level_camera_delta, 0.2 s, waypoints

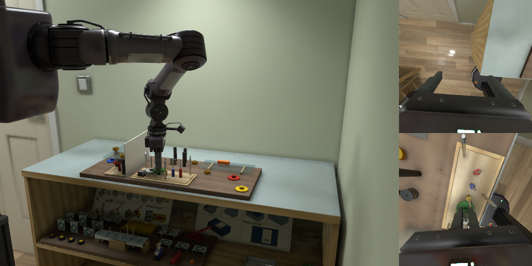R -153 438 1179, 0 100 -1, 2 -1 -100, 12. L -799 207 1456, 0 100 0, 95 0 -32, 110. Base. Camera 497, 0 25 97, 100 0 0

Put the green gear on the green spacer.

R500500500500500500515 L500500500 B500500500
